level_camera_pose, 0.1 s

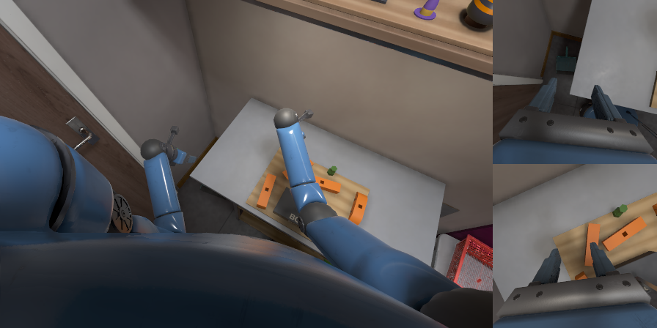R 198 736 483, 33 91 24, 71 -7 -70, 57. L -259 782 440, 18 89 41, 89 3 -46, 67. Base. Camera 939, 0 89 46, 100 0 0
R550684371533591524571493430057 L435696360518589541589503454067 B500500500

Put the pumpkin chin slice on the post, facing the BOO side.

R552689368544585530566493425057 L444702359524580555589504455067
